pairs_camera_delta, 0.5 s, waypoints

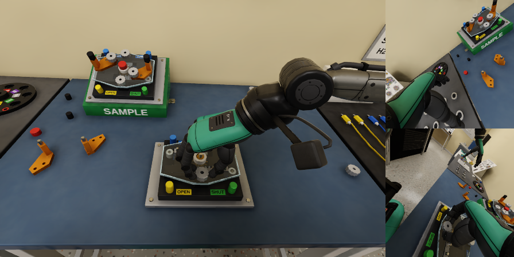R 19 82 362, -9 73 68, -99 -10 -2, 23, tips 15 27 125, 24 65 125, 6 65 125, -11 43 56, -22 42 51. L -453 1 292, -6 73 68, 10 69 -72, 96, tips 15 12 123, 21 -106 124, 4 -106 125, -13 -107 122, -28 -104 102. Base. Head -16 32. Camera 380, 6 -73 -69

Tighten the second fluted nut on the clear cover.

R: position x=+0 y=+0 z=+2 rotation rx=+4.0 ry=-44.6 rz=-42.4 grip=+7 thumb thumb_x=+0 thumb_y=-3 thumb_z=+0 index index_x=+0 index_y=+4 index_z=+0 middle middle_x=+0 middle_y=+4 middle_z=+0 ring ring_x=+0 ring_y=-1 ring_z=+1 little little_x=+1 little_y=-1 little_z=+0 | L: position x=+0 y=+0 z=+0 thumb thumb_x=+0 thumb_y=+0 thumb_z=+0 middle middle_x=+0 middle_y=+0 middle_z=+0 | base forward=+0 left=+0 turn_left=+0.0 | head pan=-0.2 tilt=-0.1
